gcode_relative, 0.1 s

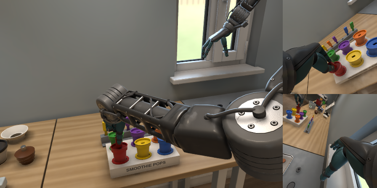R 355 -379 293, 0 0 -100, 91 42 0, 96, tips 15 -12 123, 21 106 124, 4 106 125, -13 107 122. L 577 286 138, 2 -1 -100, -64 77 -3, 2, tips 16 -34 125, 16 -57 126, 6 -45 64, -10 -43 56. Base. Camera 235 801 568, 40 -83 -40, -91 -42 -4

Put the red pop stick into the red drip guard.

T2 G91 G1 X0.0 Y0.0 Z0.0 A0.0 B0.0 C0.0 S4.6
T2 M100 (thumb) -0.1 2.4 -0.1
T2 M100 (index) 0.0 -2.1 0.0
